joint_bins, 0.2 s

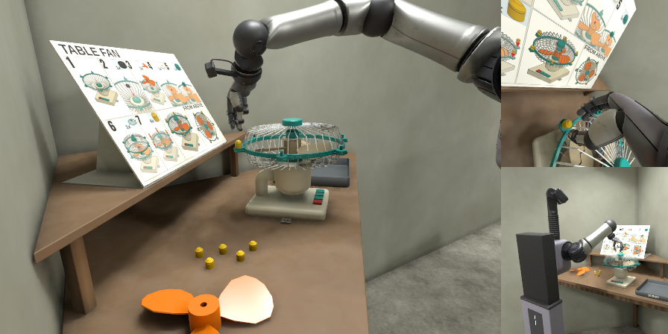R joints 123 24 52 78 -91 -83 103, 601 -155 992, -1 1 -100, 56 -83 -1, 25, tips 13 21 104, 20 58 105, 6 58 105, -8 34 55. Torso joints 715. Base. Camera 349 541 1096, 30 -92 -27, -95 -30 -4

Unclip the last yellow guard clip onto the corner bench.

121 125 122 128 126 132 139 78 128 128 128 128 128 128 128 128 128 128 128 128 128 128 128 128
